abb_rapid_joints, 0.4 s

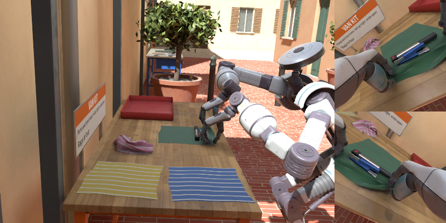R joints 138 38 -98 130 -123 85 -86, 646 -15 886, 4 0 -100, 100 1 4, 0, tips 22 53 151, 31 69 154, 6 66 152. L joints 89 59 -45 134 49 -93 59, 650 224 870, 3 1 -100, -100 -1 -3, 17, tips 22 -42 151, 30 -77 153, 6 -82 153. Torso joints 271. Base. Camera 882 1900 1459, 0 -97 -26, -100 -2 4
T_ROB_R: MoveAbsJ [137.9,37.7,-98.2,129.6,-123.1,85.3,-85.7], vmax, fine, tool0;
T_ROB_R: g_MoveTo 0.0;
T_ROB_R: Set_thumb [21.8,52.6,150.6];
T_ROB_R: Set_index [30.6,69.0,153.6];
T_ROB_R: Set_middle [6.2,65.9,152.0];
T_ROB_L: MoveAbsJ [89.4,58.8,-45.5,133.8,48.6,-93.3,59.3], vmax, fine, tool0;
T_ROB_L: g_MoveTo 17.5;
T_ROB_L: Set_thumb [22.3,-41.6,151.1];
T_ROB_L: Set_index [29.8,-76.9,152.6];
T_ROB_L: Set_middle [5.7,-82.1,153.2];
Set_torso [270.8];
Set_base [0.0,0.0,0.0];

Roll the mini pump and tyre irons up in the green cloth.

T_ROB_R: Set_thumb [24.4,69.5,143.3];
T_ROB_R: Set_index [29.4,54.6,147.7];
T_ROB_R: Set_middle [6.6,62.5,150.6];
T_ROB_L: MoveAbsJ [89.2,58.9,-45.5,133.9,48.2,-93.1,59.4], vmax, fine, tool0;
T_ROB_L: g_MoveTo 10.8;
T_ROB_L: Set_thumb [22.3,-44.7,151.0];
T_ROB_L: Set_index [29.8,-73.4,153.1];
T_ROB_L: Set_middle [5.7,-79.1,153.3];
Set_base [0.2,0.0,0.0];
